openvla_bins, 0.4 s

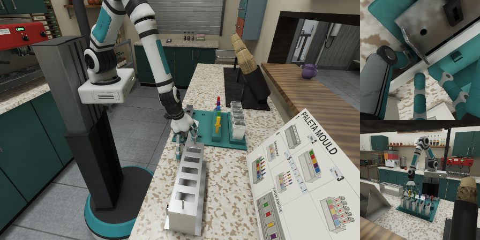R 44 92 841, 34 74 58, 93 -19 -31, 25, tips 0 -20 147, 113 -37 129, 12 17 147, -12 16 147, -113 -37 129. Base. Camera 561, 0 -84 -54

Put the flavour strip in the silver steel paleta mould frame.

128 128 128 128 128 128 1 128 133 128 128 128 128 124 122 127 132 123 127 128 128 128 128 128 128
